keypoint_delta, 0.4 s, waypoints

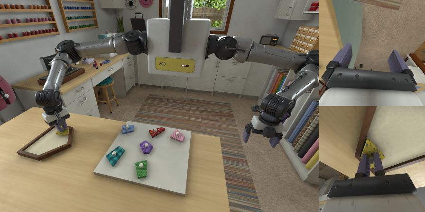R -492 510 591, 1 100 0, -59 0 -80, 14. L 424 460 462, 0 100 0, 97 0 -25, 94. Base. Camera 1398, 0 54 84, 100 -1 0

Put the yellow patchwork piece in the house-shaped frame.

R501508501496500496502500503 L500500500 B500500500
